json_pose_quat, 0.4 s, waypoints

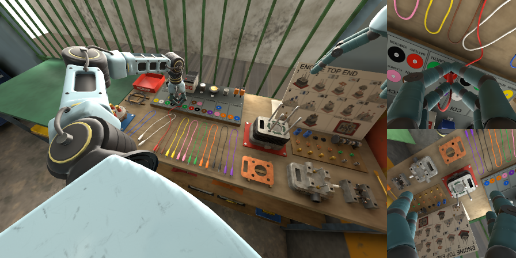R 548 -25 1228, 0 0 -100, 0 100 0, 112, tips 19 -66 131, 19 66 131, -19 66 131, -19 -66 131. L 460 492 892, 0 2 -100, -74 67 1, 0, tips 19 6 130, 19 -7 130, -19 -9 131, -19 7 131. Base. Head 43 54. Camera 108 52 1398, 43 40 -81, 68 -74 0
{"right": {"position": [0.548, -0.025, 1.228], "rotation": [0.001, 0.000, -1.000, 0.001], "gripper": 0.112, "thumb": [0.019, -0.066, 0.131], "index": [0.019, 0.066, 0.131], "middle": [-0.019, 0.066, 0.131], "ring": [-0.019, -0.066, 0.131]}, "left": {"position": [0.460, 0.492, 0.892], "rotation": [0.005, -0.408, 0.913, 0.008], "gripper": 0.000, "thumb": [0.019, 0.006, 0.130], "index": [0.019, -0.007, 0.130], "middle": [-0.019, -0.009, 0.131], "ring": [-0.019, 0.007, 0.131]}, "base": [0.000, 0.000, 0.000], "head": [0.744, 0.938]}

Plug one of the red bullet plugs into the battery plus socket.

{"right": {"rotation": [0.000, 0.000, -1.000, 0.001]}, "left": {"position": [0.457, 0.513, 0.892], "rotation": [0.006, -0.409, 0.913, 0.008], "thumb": [0.019, -0.002, 0.128], "index": [0.019, 0.004, 0.126], "middle": [-0.019, 0.003, 0.127], "ring": [-0.019, -0.002, 0.126]}, "base": [0.000, 0.000, -0.001]}
